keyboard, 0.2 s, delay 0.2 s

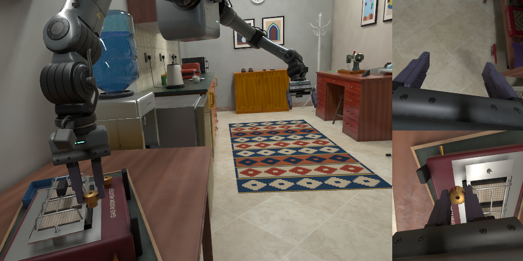R -220 233 481, 0 100 0, -93 1 -37, 27. L 460 238 1223, -10 67 -73, -99 3 16, 94. Base. Camera 378, -2 25 97, 100 8 0

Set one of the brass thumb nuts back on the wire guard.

R> a17 f6 s14 q3 x9
